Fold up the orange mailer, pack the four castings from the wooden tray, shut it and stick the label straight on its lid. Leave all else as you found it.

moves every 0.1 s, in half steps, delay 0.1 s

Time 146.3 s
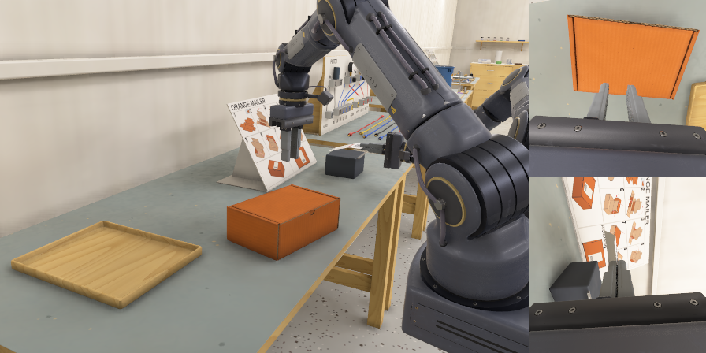C517 R578587602412500548500400500000e669529536 L516573509500600500434500425024e533492435

R436498376500506500500
R437498378500506500500
R437500378502504501500
R437500378502504501500
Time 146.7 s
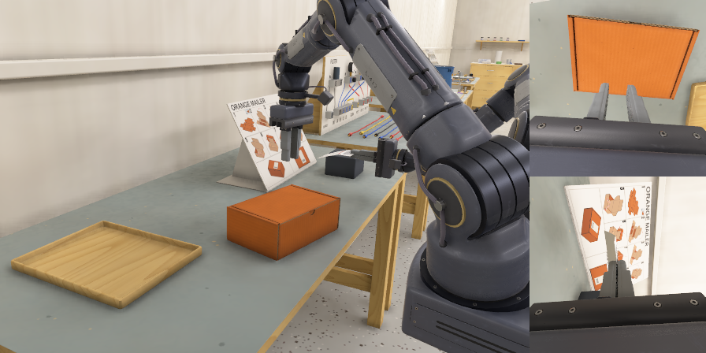C517 R565587577414500552500400501000e667530536 L516573509500600500434500425024e533492435

R438500379500506500500
R440498380501506498500
R438498376501506498500
R438500379502506501500
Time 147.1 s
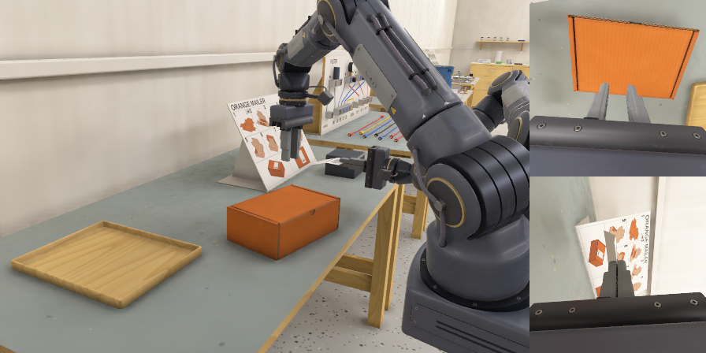C517 R554587555416500555500400500000e659534540 L516573509500600500434500425024e533492435

R438500379502506501500
R438500379500506500500
R438498379500506500500
R440498380500506500500
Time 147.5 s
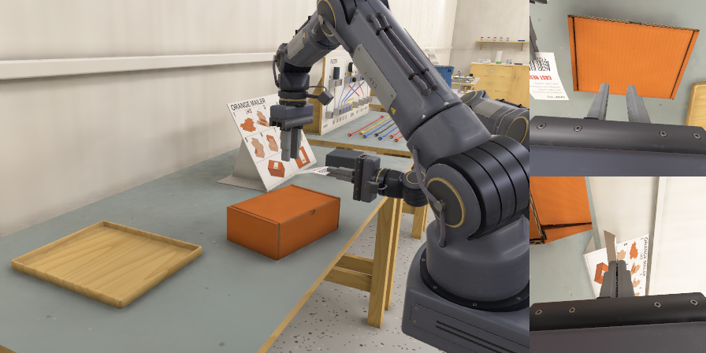C517 R542587531419500558500400500000e638549544 L516573509500600500434500425024e533492435

R442498385500506500500
R449500395500506500500
R459500416
R470498439502504501500
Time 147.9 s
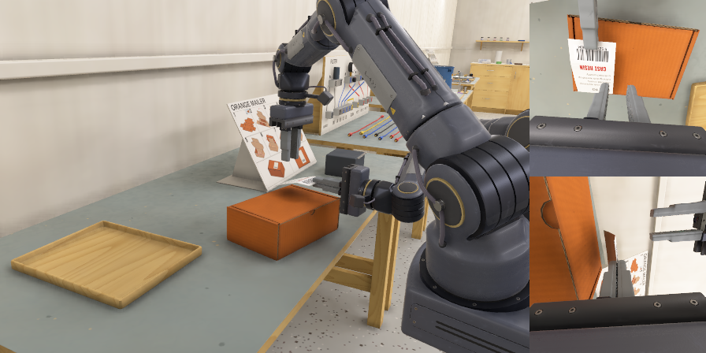C517 R530587508421501562500400500000e610565538 L516573509500600500434500425024e533492435

R484498468
hold
hold
hold
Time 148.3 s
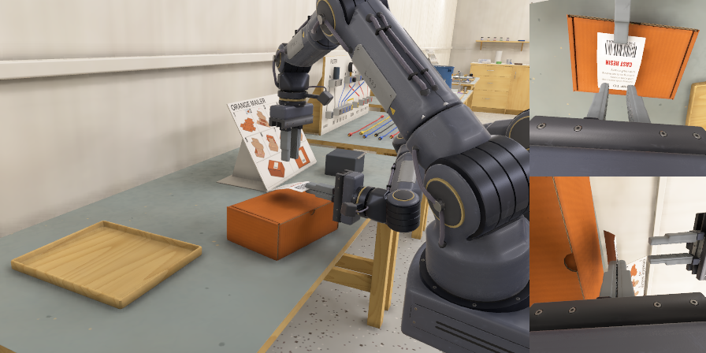C517 R526587500422500563500400500000e600570533 L516573509500600500434500425024e533492435

hold
hold
R502498501
hold
hold
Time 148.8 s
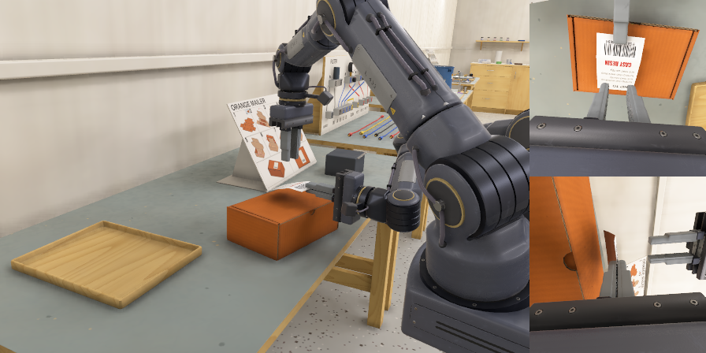C517 R526587500422500563500400500000e600569533 L516573509500600500434500425024e533492435

hold
R500508500495500496500 L492532507
R498516499489500490500 L483566516
R498520499488500488500 L479588521500502500500
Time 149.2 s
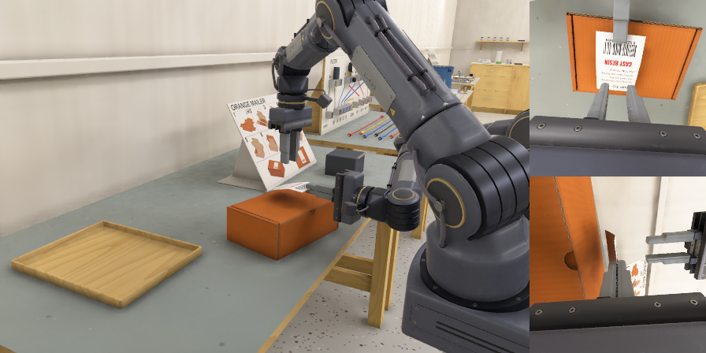C517 R526589500422504563497400503000e601570533 L514579510500600500434500425024e531495438

R498520499488498488500 L481584520
R500518500490498489500 L488568512
R500516500490500489500 L493552505e482532514
R501510498 L497538501e485522508
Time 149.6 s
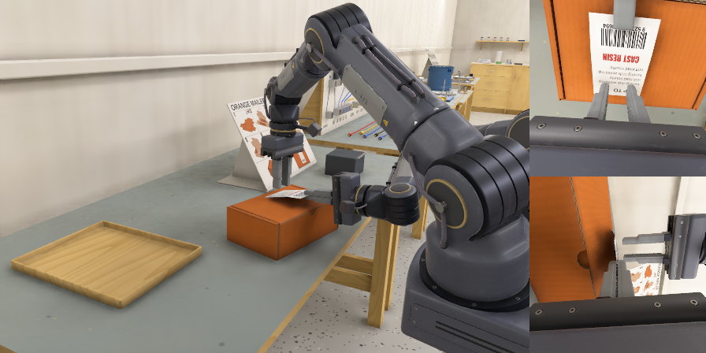C517 R526593501423514562489401510000e602570534 L511593513500600500433500426024e529503443

R501504498497500496500 L501532498e492518507
L501520498
R501498498500500500513
hold
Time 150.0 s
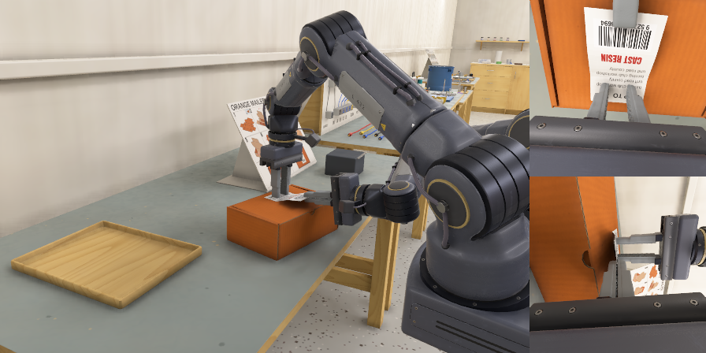C517 R526594501423518562487402512000e603571534 L511598514500600500433500426024e527506444

L501504498
hold
hold
hold
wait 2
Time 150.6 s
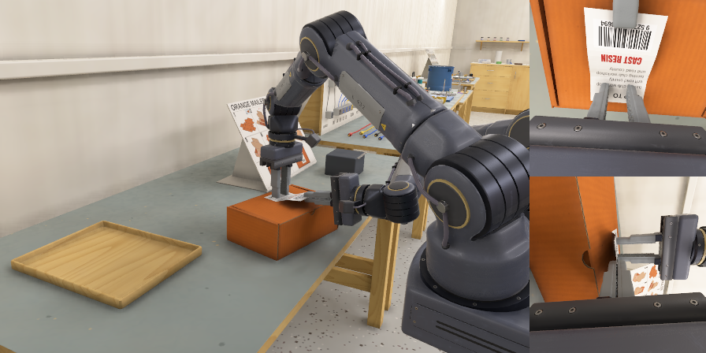C517 R526594501423518562487402512008e603571534 L511598514500600500433500426024e527506444

R504498495
R525492481
R548486465502498496540
R561480474509488486540
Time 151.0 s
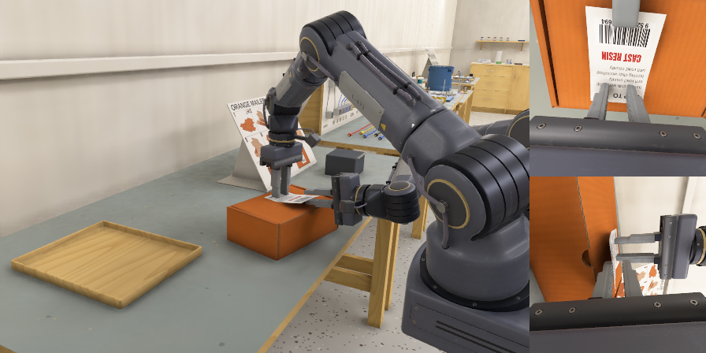C517 R527593499423518562487402512013e603571534 L511598514500600500433500426024e527506444

R561478498515478474533 L502502496
R561480525521472461500 L505490494
R556478536525466457500 L513480486
R553476541527464453500e635336530 L529480472
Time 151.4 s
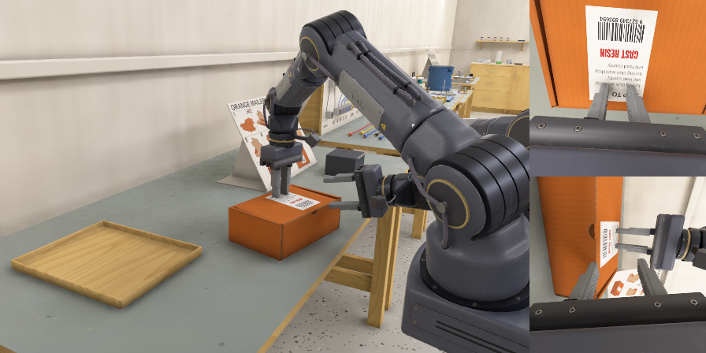C517 R541589499418527551467406497059e617552542 L512597513500600500433500426024e528504443

R555476542527462453500 L542492460
R557476543525462452500e654312466 L534510466
R556478540524464454500e638314431 L517520484
R552480539524464456500e610320397 L504518495
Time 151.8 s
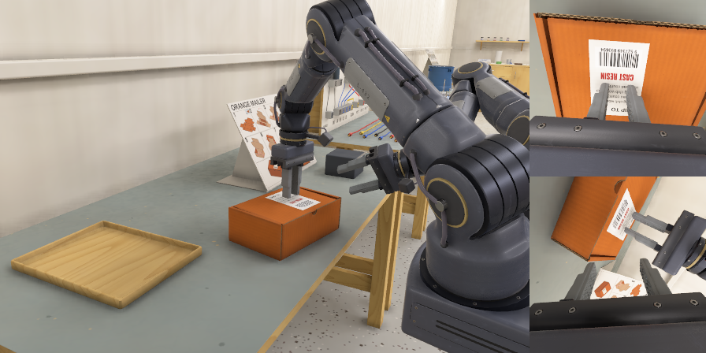C517 R552584508419546536443424468060e646515537 L518597507499600500433500426024e529499441

R552478539525462457500
R552478539524464456500 L499504497
R550480535522466459500
R542482532518472467500 L503492493
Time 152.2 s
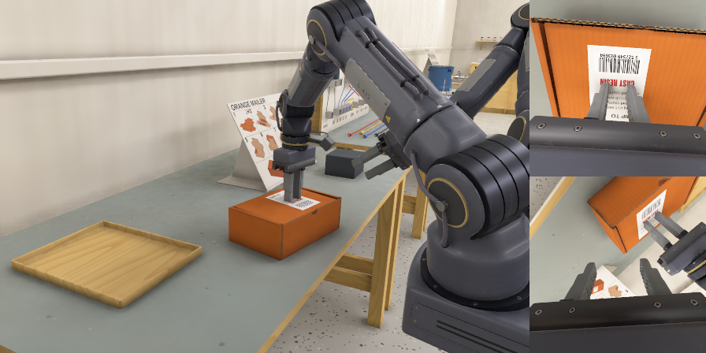C517 R563580517428564527435451442060e658484510 L518598507499600500433500426024e529499441

R532488522512480475500 L508480488
R519492511507488486500 L525478476
L541490462
L537508465
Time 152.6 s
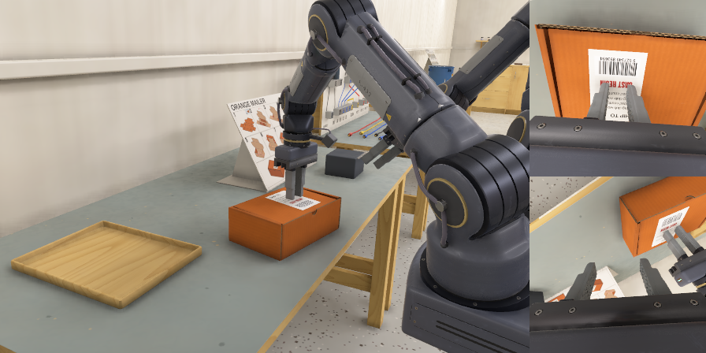C517 R568578521435572523437466430060e657476500 L522596504500600500433500426024e531495438

L519520480
L505520494
hold
L501504498
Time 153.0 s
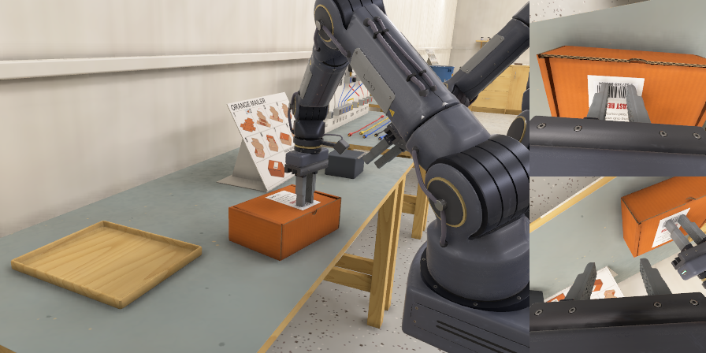C517 R568578521435572523437466430060e657476500 L525599501500600500433500426024e532494438

hold
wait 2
L501476498
L497446501501500498540
L485416513501500498540
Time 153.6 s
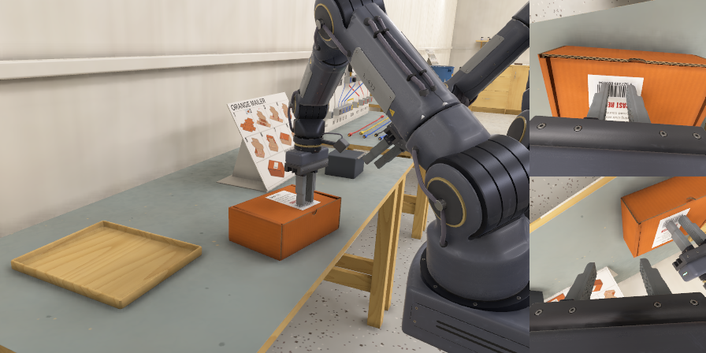C517 R568578521435572523437465430060e657477500 L525596501500600500433500426024e532494437

L474406521500500500540
L466406528500500500540
R501498498 L468414529500500500538
L472432522
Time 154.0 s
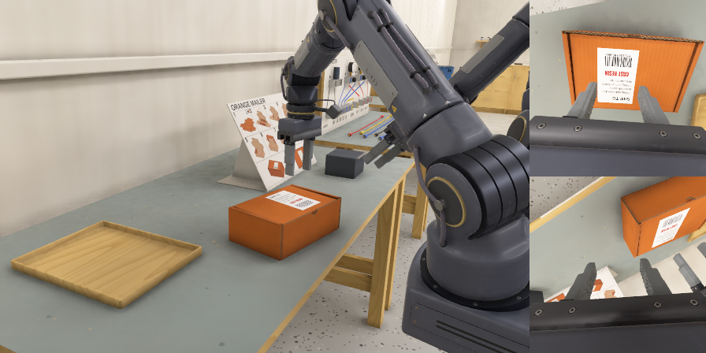C517 R568578521435572523437466430060e657477500 L520578506500600500433500426063e532490434

L481450515
L490474506
hold
hold
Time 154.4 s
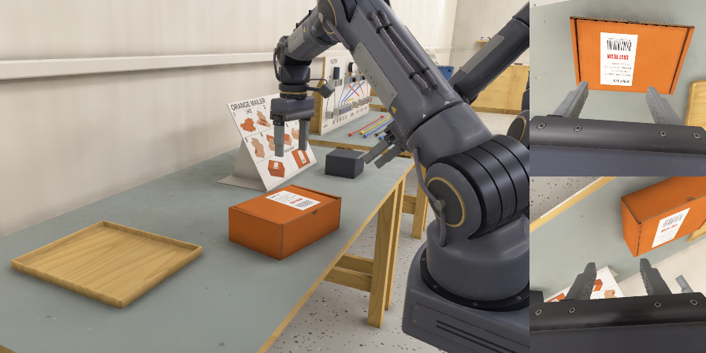C517 R568578521435572523437466430060e657476500 L516569509500600500433500426080e533491434

hold
hold
hold
hold
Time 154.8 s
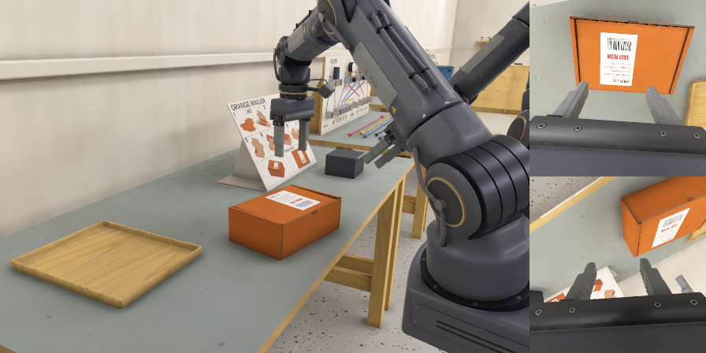C517 R568578521435572523437466430060e657476500 L516569509500600500433500426080e533491435

hold
hold
hold
hold
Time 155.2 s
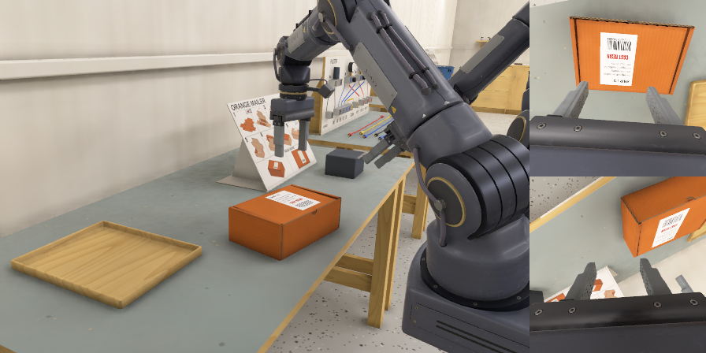C517 R568578521435572523437466430060e657476500 L516569509500600500433500426080e533491434

done
